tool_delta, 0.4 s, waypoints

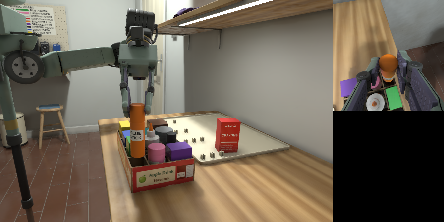R -57 100 415, 5 70 -71, -100 -1 -8, 28. Base. Camera 1082, 0 26 97, 100 -2 0

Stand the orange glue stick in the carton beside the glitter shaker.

R493500506500500500491 B500500500
